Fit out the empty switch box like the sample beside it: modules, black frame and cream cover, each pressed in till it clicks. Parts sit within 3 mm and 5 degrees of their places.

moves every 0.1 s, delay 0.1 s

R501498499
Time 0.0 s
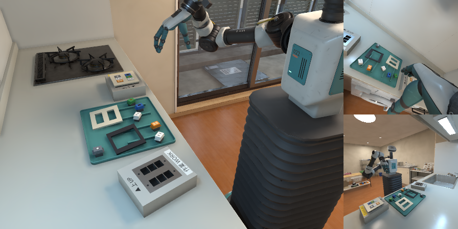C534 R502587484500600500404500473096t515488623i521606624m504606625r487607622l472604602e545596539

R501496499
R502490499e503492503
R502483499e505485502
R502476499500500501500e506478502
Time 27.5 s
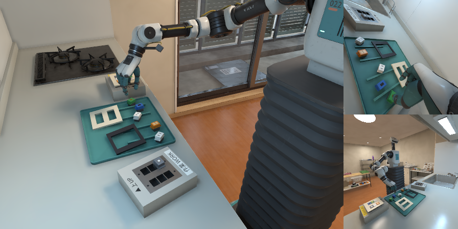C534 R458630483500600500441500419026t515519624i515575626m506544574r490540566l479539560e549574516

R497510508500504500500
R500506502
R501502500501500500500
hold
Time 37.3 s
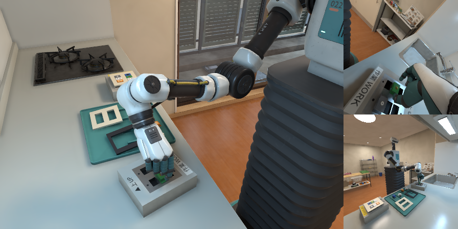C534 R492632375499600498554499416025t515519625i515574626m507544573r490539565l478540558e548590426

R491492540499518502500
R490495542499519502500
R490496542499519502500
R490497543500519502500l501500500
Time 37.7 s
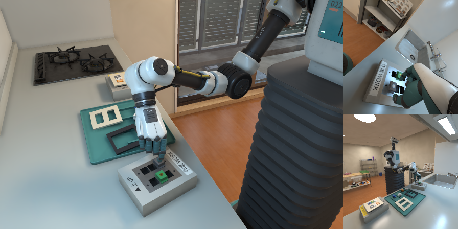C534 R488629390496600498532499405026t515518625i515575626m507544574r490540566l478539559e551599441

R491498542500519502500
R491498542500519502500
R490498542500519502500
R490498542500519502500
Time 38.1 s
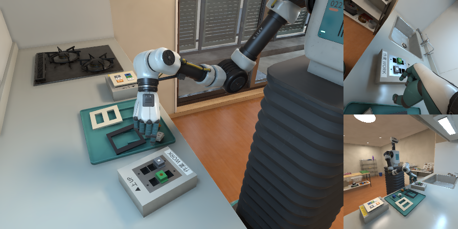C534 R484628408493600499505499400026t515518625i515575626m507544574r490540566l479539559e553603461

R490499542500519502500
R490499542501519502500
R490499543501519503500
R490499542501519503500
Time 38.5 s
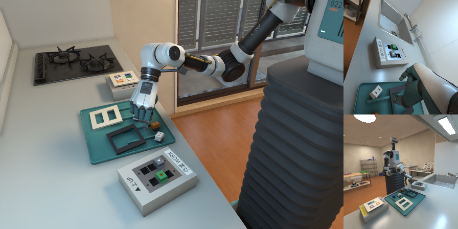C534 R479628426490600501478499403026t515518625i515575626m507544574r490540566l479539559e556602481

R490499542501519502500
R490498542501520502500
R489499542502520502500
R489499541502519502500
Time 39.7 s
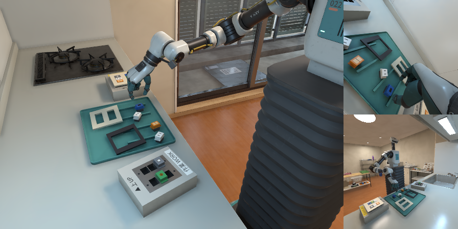C534 R467632474489598515417500444026t515518625i515575626m507544574r490540566l479539559e562581519

R500505501
hold
hold
hold
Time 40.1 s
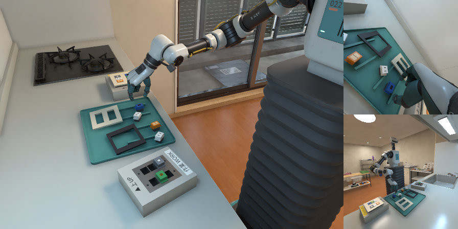C534 R466635476490598516415500447026t515518625i515575626m507544574r490540566l479539559e563584517

hold
hold
R500499499
hold
R500499499
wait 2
R501505499
R501512498
R501517498
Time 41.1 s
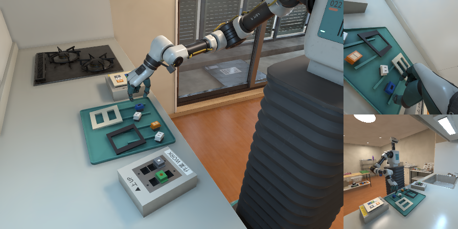C534 R466636476490598516415500447026t515518625i515575626m507544574r490540566l479539559e563585516

R501517498
R501515499
R501511499t500506500i500494500
R501505500
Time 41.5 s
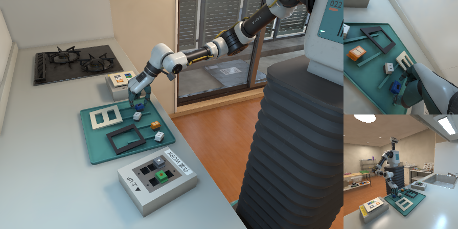C534 R466643475490598516415500447026t515518625i515575626m507544574r490540566l479539559e565590512

R501502499i500494500
Rt500505500i500495500
Rt500505499i500494499
Rt502524493i503476492m500500498r500500498l500500499
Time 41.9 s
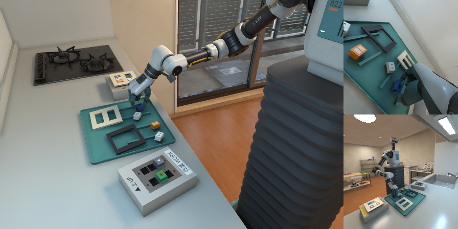C534 R467645475490598516415500447015t515525625i515568626m507544574r490540566l479539559e566591511

Rt504537484i506464483m500500497r500500497l500500497
Rt504534486i506467485m500500497
Rt503530488i505470487m500500497r500500497l501500498
Rt502526491i504473490m500500497r500500497l501501498
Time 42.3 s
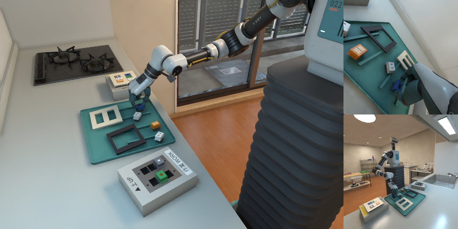C534 R467645475490598516415500447011t515529624i516565625m507544571r490540563l479540557e566591511

R500495499t501517495i502481494m500500497l501501498
R500488499500499500500t501512497i501486496m500500497r500500497l500500498
R501478496500495500500t501508498i502489497m500500497l500500498
R504472492500490500500t501506499i502492498m500500497r500501497l500500498
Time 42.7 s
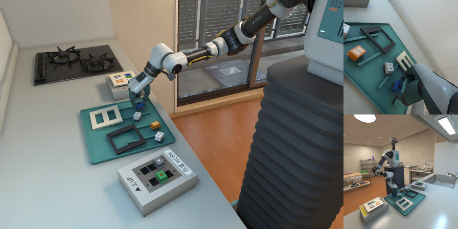C534 R466642475490598516416500446012t515528624i515565625m507544568r490540560l479540554e565590512

R506468485500486500500t501505499i501494499m500500497l500501498
R509468475500483500500t500504499i500496499m500500499r499502499l500501499
R512472467500481500500t500504499i500497499m500500501r499501501l500500501
R513478461500480500500t500503499m499500503r500500502l500499502
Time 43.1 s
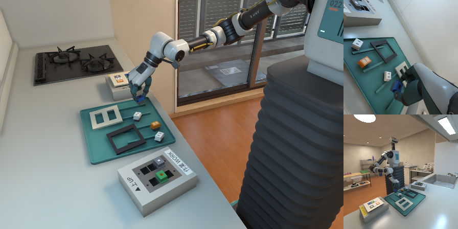C534 R469630468486598514429500430013t515526624i515566626m507544565r490541558l478541552e562581518

R514484458499481500500t500505499i500495499m499500503r500500503l501499503
R514490456499481500500t501509498i501491498
R515493456500480500500t501515496i502485496m500501500r500501500l501500500
R515496456500480500500t502521494i504479493m500501498r500501498l500501498
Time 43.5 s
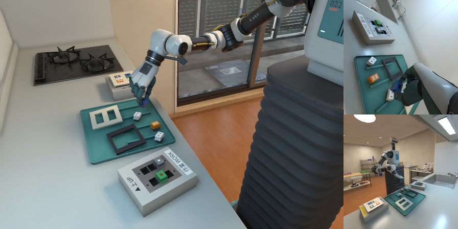C534 R474625451483598509451499413013t515527624i515566625m506544567r490542561l479540555e560586512

R515497455500481500500t501519495i503481494m500500497
R515498455500481499500t501517496i502483495m500500497r500501497l500500498
R514498456500481499500t501514496i501485495l500501498
R515499456500480500500t501510497i501489497m500501498r500501498
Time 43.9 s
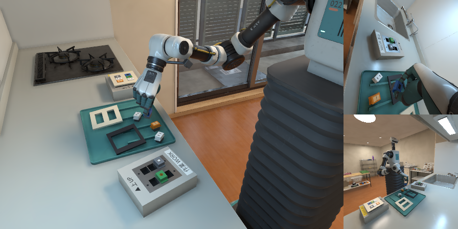C534 R480624433481598504477500403012t515528624i515565625m506544564r490543558l479541553e558598495

R515499456499480500500t501508498i501492498
R515499456500480500500t501506499i501494499
R514498457500481500500t501505499i501495499m500500502r500499501l500499501
R515498456500481500500m500499503r500499502
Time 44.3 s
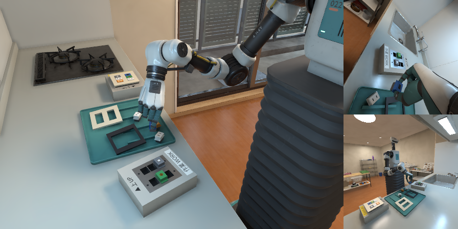C534 R486624415481598499505499400013t515527624i515566626m506545563r490543557l478542551e557604474

R515498456500481500500t500504499i500496499m500499503l501499502
R515499456500480500500t500503499m500499503r500499502l501499502
R515500457500480500500t500504499m500500503r500499502l501499502
R515500457500481500500t500507499i501493498
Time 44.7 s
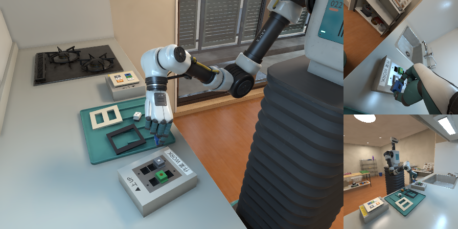C534 R491624397482598493532499405013t515526624i515566626m506544566r490542559l479540554e557605452

R514501460500482500500t501511498i502489497m500501500r499500500l500501500
R513502464500484500500t501516496i502485495m500501498r499501498l500501498
R510505472500488500500t501515496i502485496m500500497r500501497
R507507481500492500500t501513496i502487496m500500497l500501498
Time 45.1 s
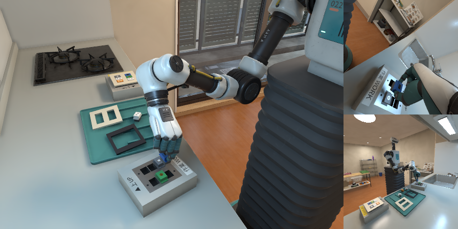C534 R496626381484598489554499416012t515527624i515565625m506545566r490542559l478541553e557601435

R505507490t501513497i502488497r500501498
R503505496499499500500t501511497i502489497m500501498l500501499
R502503499
R501501500500500500500t500510498
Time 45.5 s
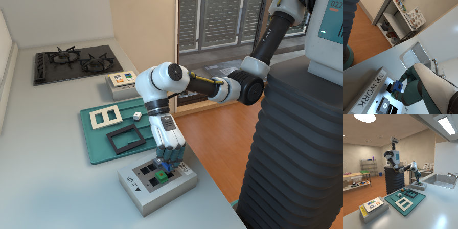C534 R498629377485598488558499419013t515527624i515565625m506545563r490543557l478542551e558599431

Rr500500499
hold
Rt501510498i501491498
Rt501509498i501492498
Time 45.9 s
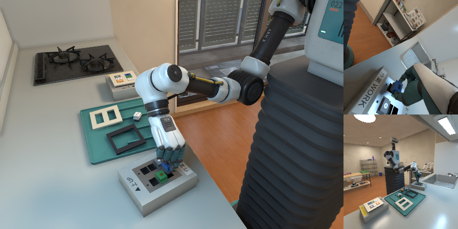C534 R498629377485598488558499419013t514527624i515565625m506545563r490543556l478542551e558599431

Rt501508498i501493498
R502498501t501506499i501494499m500499501r500500501l501499501
Rt501505499i500495499m500499502r500499502
Rt501506499i501493499m500499503r500499502l501499502
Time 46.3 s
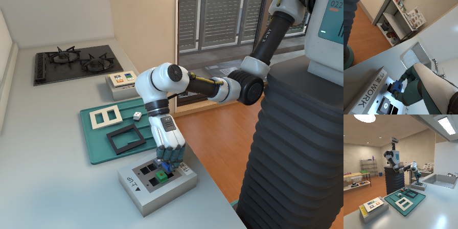C534 R498629377485598488558499419013t515527624i515566626m506545563r490543557l478541552e558599431

Rt501505499i501494499
Rt501504499i501495499m500500502r500500502
Rt500503499i500496499m500500502l500499502
Ri500497499m500500503r500499502
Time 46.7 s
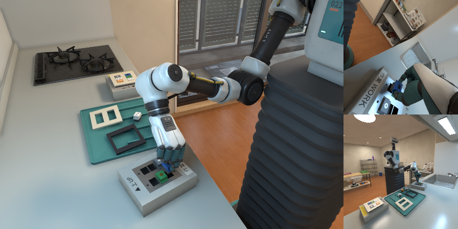C534 R498629378485598488558499419013t515526624i516566626m506544566r490542559l479541553e558599431

R501503499500501500500t500503499m500500503r500499503l500499502
R501508499499501499500t500506499i500495499
R502512499499501499500t501510498i501490497r499500500
R502511500t501516496i502484495m500500498r500501498l501501499
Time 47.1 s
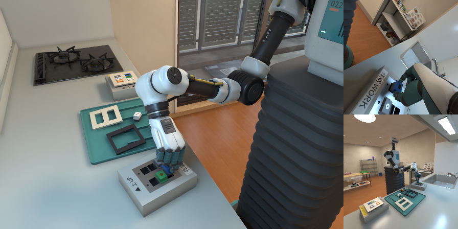C534 R498632377486598487557498418013t515527624i515566626m507544569r490541562l478539556e558600431

R502506500t501518495i503481494m500500497r500500497l501501498
R501501500i503483495m500500497r500501497l501501498
Rt502517495m500500497l500501498
Rt502516496i503484496r500501497l500501498
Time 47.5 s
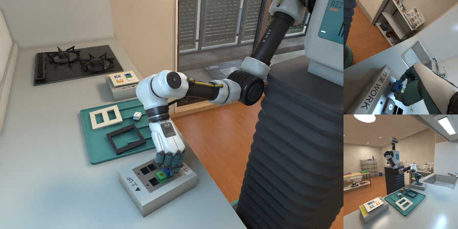C534 R498634377486598487557497418012t515527624i515565625m507544566r490542559l479541553e559600432

Rt502514497i502485496m500501498
R502502500t501513497i501486496m500501498r500501498l500501498
R502507500t501510498i501489497
R502512501t501507498i501492498
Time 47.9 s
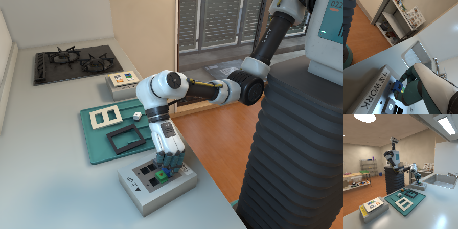C534 R498634377486598487557497418012t515527624i515565625m507545563r490543556l478542551e559600432

R503516501t501506499i501494499m500500501l500499501
R503517501t502504499i501495499m500500502r500499502l501499502
R504520502t502506499m500499503r500499503l501499503
R503521502t502510498i501490497m500500502r500500501l501500501
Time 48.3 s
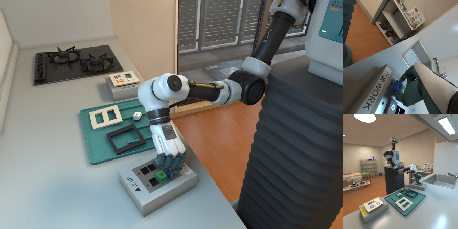C534 R498637377484598486557497418013t513527624i515565625m507545564r490542557l478541552e559601433

Rt503515497i502485496
R502514501t504524492i504476491m500500499
R502507500t506532488i506469487l500500499
R501501499m500501498r500500499
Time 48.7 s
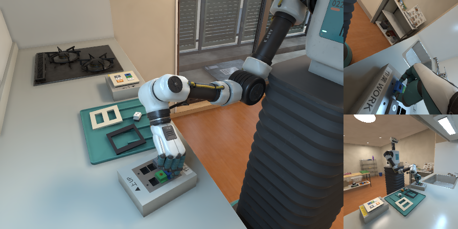C534 R498637378484598486557498418012t513527623i515565625m507544565r490543558l479541553e559601433

R501497499t506531489r500501498
R501495499t505527491i505474490m500501498l500501498
Rt503518495i503482494m500501497r499501498
R502496499t501510498i499490497r499501498
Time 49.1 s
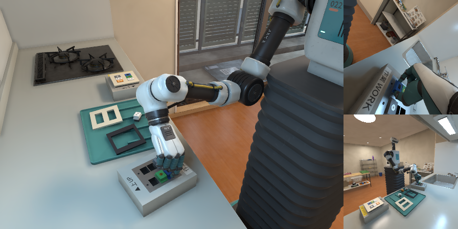C534 R497637377486598487557498418012t516528624i520564626m507545563r490543556l478542551e559601433

Rt499508499i496492498m500500499
Rt500506499i499494499m500499502r500500501l500500501
Rt501505499i501496499r500499501
Rt500502499i500499499m500501500
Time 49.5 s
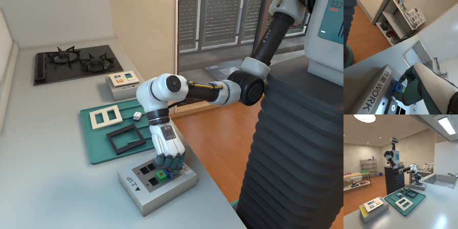C534 R498636378486598487557498418014t514526625i515565626m507545562r490544556l478542551e559601432

R501498499t500499500i500501500m500501499r500500499l500500499
Rt500497500i500503500m500501498r500501499
Rt500496500i500505500m500500499
Rt501494500i500506500m500499505r500498504l500500501
Rt501497500m500496508r500498504l501499504
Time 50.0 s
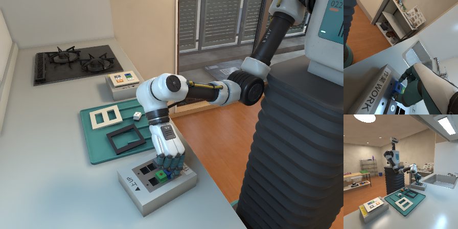C534 R498636377486598487557497418020t514522625i515569625m507546561r490544555l477542550e559600432

Rm500499507r500498507l501497507
Rm499500506r500499504l501498504
R501498500m499500506l501499504
R501492500t500501500r500500502l501499503
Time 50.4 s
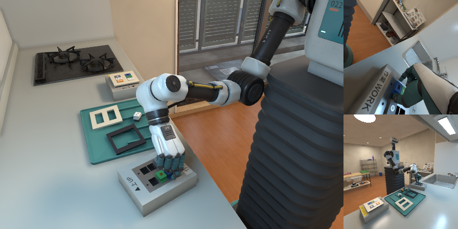C534 R498636377486598487557497418023t515520625i515572626m506544570r490541562l478540556e559600432

R501485501500502500500t500498500i500503500m500500502
R500483506500506500500t500498500m500500501r500500502l500500502
R499486514501511500500r500500502
R498490521501516500500
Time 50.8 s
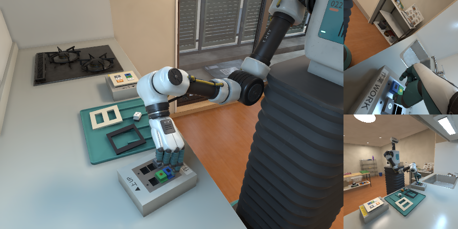C534 R497632379485598488553498415026t515519625i515575626m506543574r490541564l479539559e559601433

R497492525500518501500
R496494527500519501500r500499501
R495495527500519500500
R495497526500519500500
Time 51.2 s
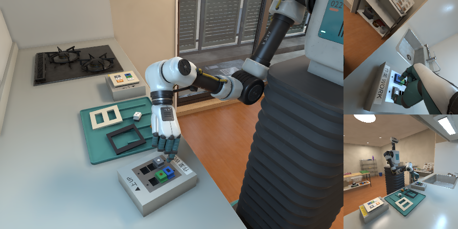C534 R495629390482598493529498404026t515518625i515576626m506543574r490540566l478539560e563605442

R496497527501519500500
R496497527501519500500
R496497527500519500500
R496499527500518501500
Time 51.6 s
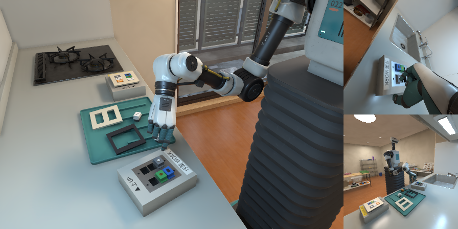C534 R493628401481598498503499400026t515518625i515576626m506543574r490540566l478539560e566609452

R495499527500519501500
R495498527501519500500
R495498527501519500500
R495499527501519500500
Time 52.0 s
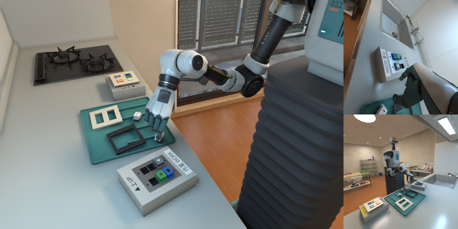C534 R491628413481598503476499403026t515518625i515576626m506543574r490540566l478539560e569610463

R495499526500519500500
R495499527500518500500
R495500527501518500500
R495501527501519500500
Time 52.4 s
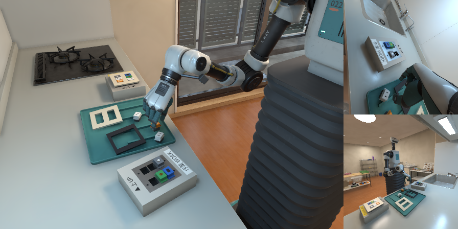C534 R489628424483598508451499413026t515518625i515576626m506543574r490540566l478539560e572610473

R495501526500519500500
R495501527500519500500
R495503526501519500500
R495504523501517500500
